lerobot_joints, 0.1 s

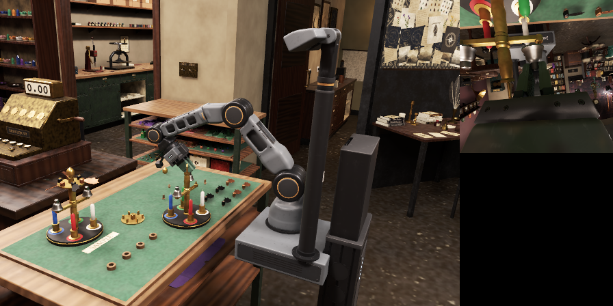R joints -8 36 80 -3 109 -4, 456 48 197, -69 -16 -71, 22 -97 0, 12. Torso joints 526. Base. Camera -301 1276 731, 41 -86 -30, -90 -44 4
{"j1.pos": -8.5, "j2.pos": 35.5, "j3.pos": 80.1, "j4.pos": -3.3, "j5.pos": 109.0, "j6.pos": -4.2, "grip.pos": 13, "t1.pos": 525.7, "forward.pos": 0.0, "left.pos": 0.0, "turn_left.pos": 0.0}

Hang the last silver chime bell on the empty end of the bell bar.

{"j1.pos": -4.5, "j2.pos": 32.6, "j3.pos": 85.3, "j4.pos": 1.9, "j5.pos": 106.9, "j6.pos": 1.8, "grip.pos": 0, "t1.pos": 525.7, "forward.pos": 0.0, "left.pos": 0.0, "turn_left.pos": 0.0}
